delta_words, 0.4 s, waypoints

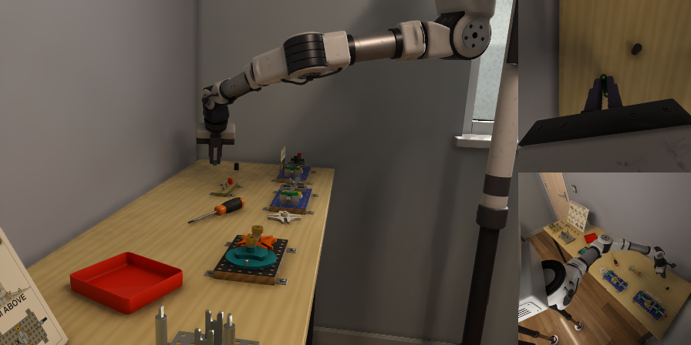R -126 305 1462, -5 89 44, 100 1 8, 11. Base. Camera 350, 1 23 97, 100 -3 0

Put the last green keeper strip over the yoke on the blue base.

R right 83 up 29 near 80 ccw 27 close 10 B500500500
